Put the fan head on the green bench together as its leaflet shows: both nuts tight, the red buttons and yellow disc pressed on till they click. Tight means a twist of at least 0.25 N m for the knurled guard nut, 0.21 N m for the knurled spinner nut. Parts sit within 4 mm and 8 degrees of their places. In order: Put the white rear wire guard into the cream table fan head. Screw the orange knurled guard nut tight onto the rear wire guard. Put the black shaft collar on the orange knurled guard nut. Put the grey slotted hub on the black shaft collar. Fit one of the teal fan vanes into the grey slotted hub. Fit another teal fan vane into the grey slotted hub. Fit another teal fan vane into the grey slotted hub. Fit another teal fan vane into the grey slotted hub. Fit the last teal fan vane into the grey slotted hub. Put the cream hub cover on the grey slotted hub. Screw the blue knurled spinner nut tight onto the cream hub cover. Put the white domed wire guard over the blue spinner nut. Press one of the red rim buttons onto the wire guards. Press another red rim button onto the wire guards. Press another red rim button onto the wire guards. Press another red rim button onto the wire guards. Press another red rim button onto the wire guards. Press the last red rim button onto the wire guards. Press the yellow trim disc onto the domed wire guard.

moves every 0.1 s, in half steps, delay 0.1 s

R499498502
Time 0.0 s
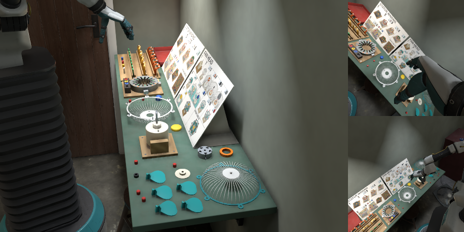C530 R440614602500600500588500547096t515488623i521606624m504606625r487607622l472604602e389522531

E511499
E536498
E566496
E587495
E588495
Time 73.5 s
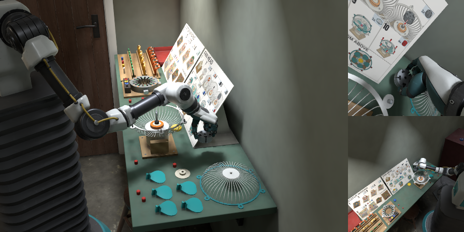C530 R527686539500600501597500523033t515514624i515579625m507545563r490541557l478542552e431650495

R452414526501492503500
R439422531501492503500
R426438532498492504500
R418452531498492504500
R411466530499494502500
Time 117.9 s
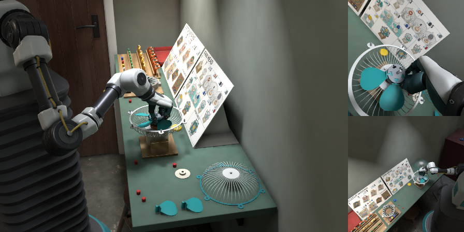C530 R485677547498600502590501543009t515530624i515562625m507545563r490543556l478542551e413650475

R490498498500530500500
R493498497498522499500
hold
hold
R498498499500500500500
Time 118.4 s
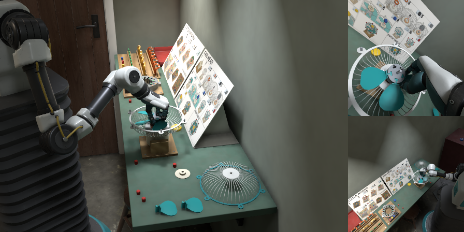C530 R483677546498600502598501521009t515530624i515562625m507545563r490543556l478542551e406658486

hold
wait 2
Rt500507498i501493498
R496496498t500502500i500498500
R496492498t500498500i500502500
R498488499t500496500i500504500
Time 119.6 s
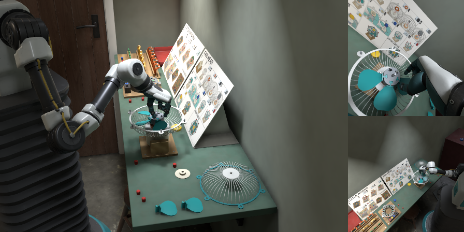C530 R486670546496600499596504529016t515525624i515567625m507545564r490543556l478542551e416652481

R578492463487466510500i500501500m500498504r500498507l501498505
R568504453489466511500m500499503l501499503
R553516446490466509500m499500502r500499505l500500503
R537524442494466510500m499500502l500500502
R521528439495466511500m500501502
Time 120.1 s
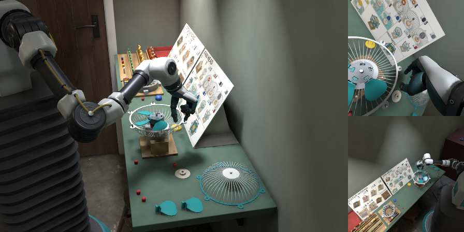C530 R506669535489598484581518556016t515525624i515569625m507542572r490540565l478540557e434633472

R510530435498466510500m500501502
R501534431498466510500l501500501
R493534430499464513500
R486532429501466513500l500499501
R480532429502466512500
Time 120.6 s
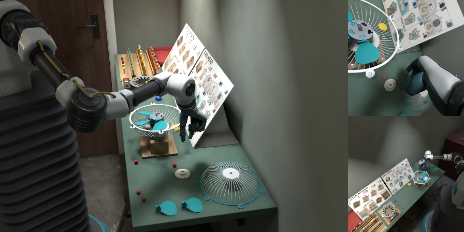C530 R509679517484596477556528578016t515525624i515569625m506543574r490540566l479540559e437618463

R475532425502466512500
R472532423503466514500
R468532421505464515500
R462532421505464515500
R460528420505466513500
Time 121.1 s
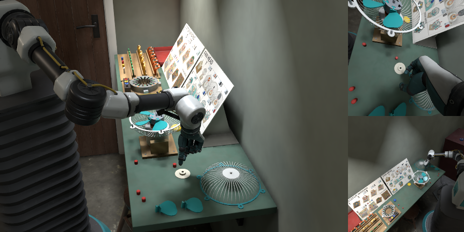C530 R504689497480594474524531592016t515525624i515569625m506543574r490540566l478539560e438611460

R458528419505466513500
R456528419505466513500
R456526419506464516500
R456524419506466516500
R461520434505470513500
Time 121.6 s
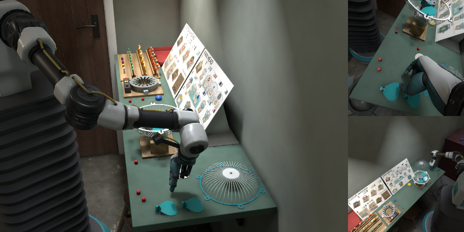C530 R495698475477593472490526596016t515525624i515569625m506543574r490540566l478539560e437616462

R466514451502476510500
R478506475502486505500
hold
hold
hold
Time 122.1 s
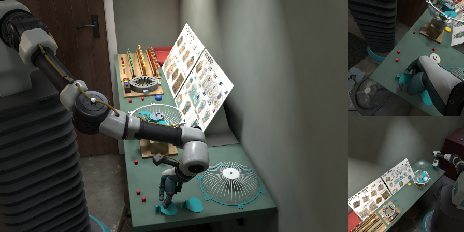C530 R490702464474592472472520594016t515525624i515569625m506543574r490540566l478539560e439623468

R483504499
R475514498499500497500
R476516496
R484512497
hold
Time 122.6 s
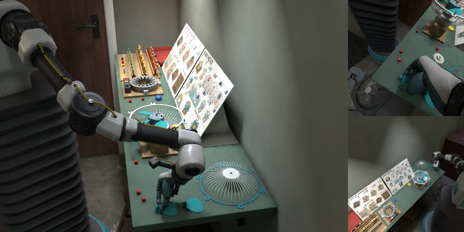C530 R487706464475592471472521593016t515525624i515569625m506543574r490540566l478539560e437623466

R491498501
hold
hold
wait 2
R492492503
hold
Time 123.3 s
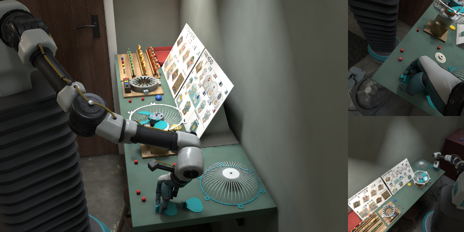C530 R487707463475592471472521593016t515525624i515569625m506543574r490540566l478539560e436624466

R491492501
hold
hold
hold
R494498500501500498500t500505500i500496500
R492500499
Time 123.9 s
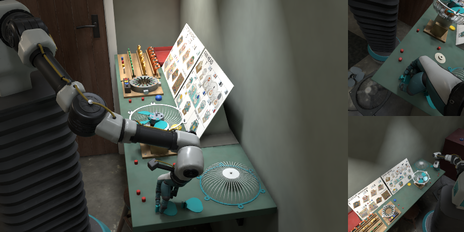C530 R486707464475592471472521593016t515525624i515569625m506543574r490540566l478539560e436624466

Ri500496500
R491496501t500504500i500495500
hold
Rt500499500i500499500
R493494501t500504499i500496499
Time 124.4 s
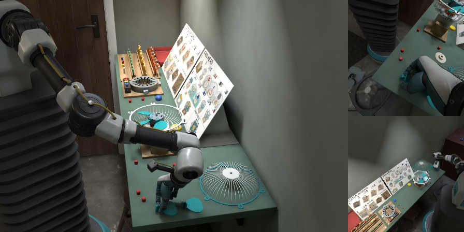C530 R486707463475593472472521594009t515530625i515564626m506543574r490540566l478539560e436624466

Rt501508497i501492497m500500497r500500498l501501498
R495490502t501512497i501489497r500500497l501501497
R496482505m500500497
R499472508i501492498m500500497r500500497l501500497
R499466508t500507498i501493498m500500497r500500497
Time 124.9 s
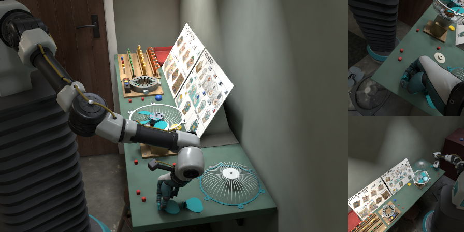C530 R487706464475593472472521594000t516536623i516558624m506543571r490540563l479540557e436623466

R497476507m500500497l500500498
R493488501m500500497r500500497l500500498
Rt501508498i501493498m500500497l500500498
Rm500500497r500501497l500501498
Rm500500497l500501498
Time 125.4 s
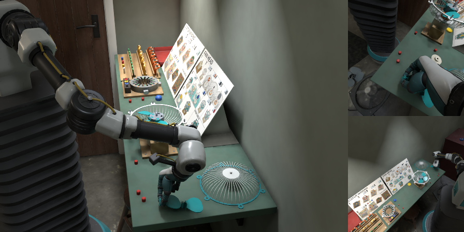C530 R488703465475593472472521594000t515536623i516558624m506544566r490540559l479540554e436620464

R489502495i501492498m500501498
R484510491i501491497m500501498r500501499l500501499
R485516494
R490514498
R491506501t501509497r499501499l500501499
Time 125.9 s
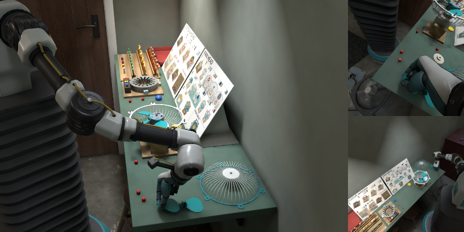C530 R487705463475593472472521594000t515536623i516558625m507545563r490541557l478541552e436622465

R491498501
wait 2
Rt501507498i501494498r500501500
Rt500502499i500498499
Rt500499500i500501500r500499500
Rt500497500i500503500r500499500
Rt500495500i500505500
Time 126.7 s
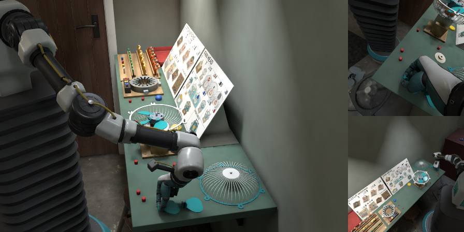C530 R487707463475593472472521594002t515535623i516559625m507545563r490542556l478542551e436624466

Rt500490500i499510500m500501503r500500503l500498503
Rt500492501i499508501m500499504r500499503l501497505
Rm500499508r500499507l500499503
Rm500500505l501499505
R493492501t500499500m500501504
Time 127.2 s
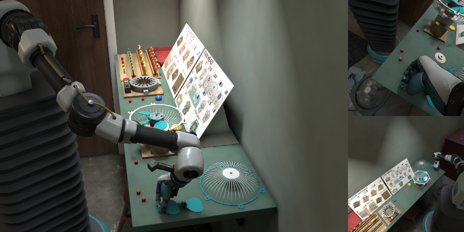C530 R487707463475593472472521594016t515525624i515569625m507544567r490540560l478540555e436624466

R493488501m500500502r500500502l501499504
R493478501m500500502r500500502
R491472501m500500502r500500502
R491478501m500500502l500500501
hold
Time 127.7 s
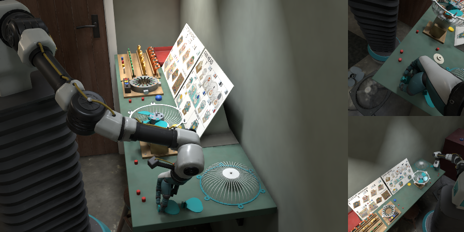C530 R487704463475593471472521593017t515525624i515569626m507544572r490540565l479539559e436621463

Rm500500502
hold
R493492501t500503500i500497500
R492482508503500499500t500504499i500495499m499500500l500500499
R491474511t500503500i500497500l501500500
R491478507t500503500i500496499
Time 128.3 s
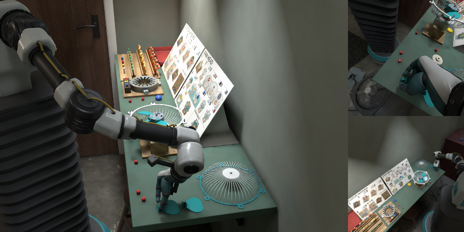C530 R487702464475593472472520594014t515527624i515567625m507544574r490540566l478539560e436619462

R492488503500500500500t500500501i500500501
Rt500502499i500496499
Rt500499500i500501500
hold
hold
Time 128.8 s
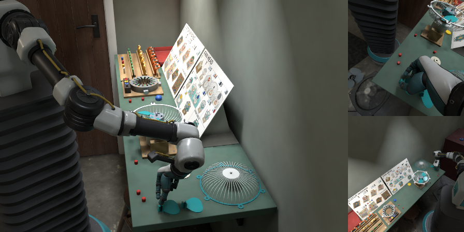C530 R487700465475593473471520594010t515529624i515564625m506544574r490540566l479539560e436616461

R494506498496492498500
R497518497496486498500
R496520498496488498500
R493516497
R491506496498496499500
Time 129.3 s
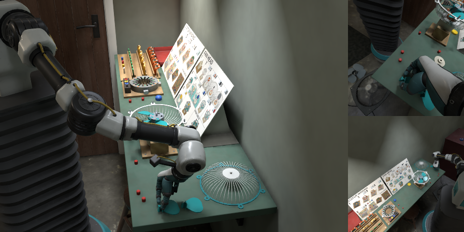C530 R487704464478592469465522591012t515528624i515565625m506544574r490540566l479539560e436622465

R491498501500498500500
hold
hold
R492496499503500499500t500504500i500496500
R492496499504500500500
Rt500504500
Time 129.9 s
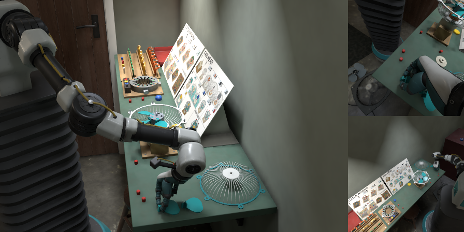C530 R487706464478593469464522591011t515528624i516565625m506544574r490540566l479539560e437624466

R493496501501500498500t500504500i500496500
Ri500496500
Rt499503500i500496500
Rt500503500i501496500
R493492501t499500500i500499500
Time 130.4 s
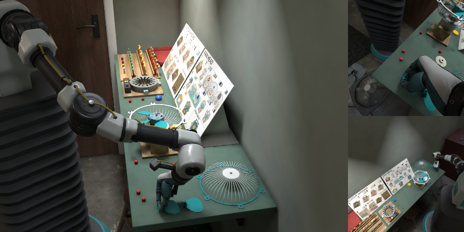C530 R487706464478593470464520591002t515534624i516559625m506544574r490540566l479539560e437624467

R492488503t501505498i501495498l500500499
R494482504t501510497i501490496m501500497r500500497l500500498
R497474507t502514495i502487495l500500497
R498468510m500500497r500500497
R497474507m500500497r500500497l501501497
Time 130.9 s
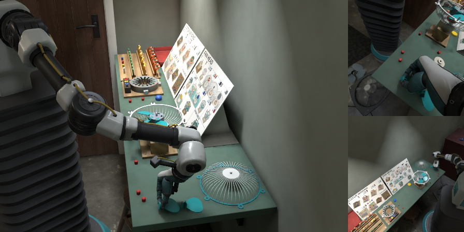C530 R488703465478593470464521591000t515535624i516557625m507544572r490540564l479539558e437622465

Rm500500497r500500497
Rm500500497l501501498
Rm500500497r500500497l500500498
R492492503
R499470513m500500497r500501497l500500498
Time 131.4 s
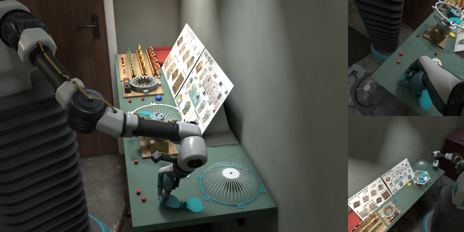C530 R488701466478593470464520591000t515536624i516557625m506544567r490540559l479540554e437620464

R506446526501502498500
R511432546502506496500m500500497l500501498
R510428563502508496500
R511434578502510494500m500501498r500501499
R509446586502510494500
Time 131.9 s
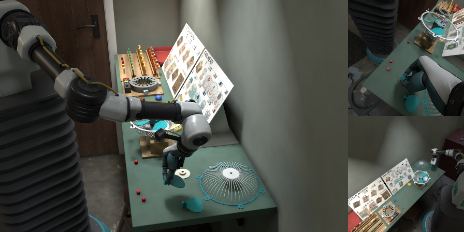C530 R493687477479594472468521592000t515536624i516557625m507544564r490541557l478541551e439609460

R507456592503512493500
R504462595501514492500r499501499l500501500
R500464593501516492500
R497462594502516490500
R493462595500516489500
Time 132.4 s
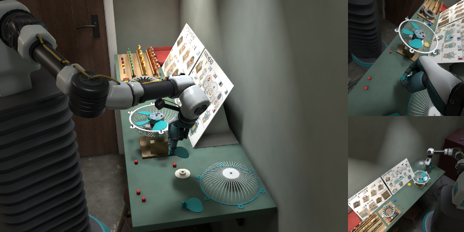C530 R496677503482595475481521596000t515536623i516557625m507545563r490542556l478542551e441605460

R489462593500518489500
R485462593503518488500
R480460594505518487500
R475464589507518488500
R470470592510518487500
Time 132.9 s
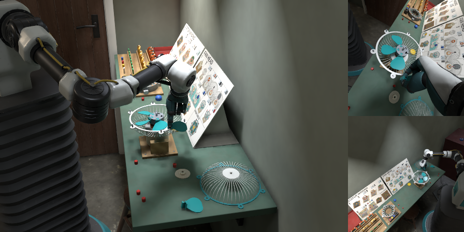C530 R494667530488597479498521598000t515536623i516557625m507545563r490542556l478542551e441611463

R468484593513516486500
R465498587514516487500
R472514566514516488500
R480524542513514490500
R488518519509510495500
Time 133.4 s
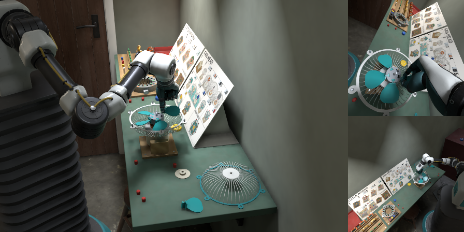C530 R487667553497600492515509598000t515536623i516557625m507545563r490542556l478542551e436630471

R493506501
hold
hold
hold
R495500496500500496500
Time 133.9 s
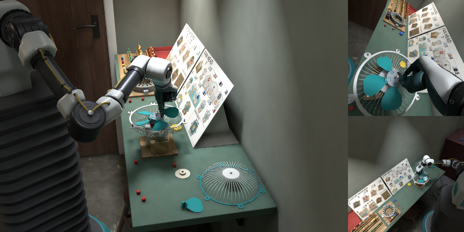C530 R487669554498600494518506598000t515536623i516557625m507545563r490542556l478542551e434633472

R494504493501498492500
R492506492
R495504496
R500502500501500498500
R499502502
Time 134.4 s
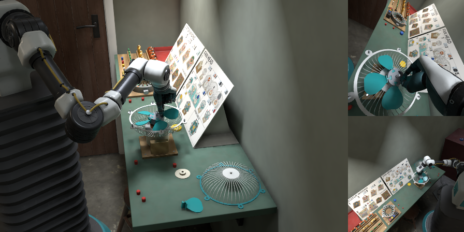C530 R486671553502600495517505598000t515536623i516557625m507545563r490542556l478542551e432632470

R498502499
R496504498
R496496498
hold
hold
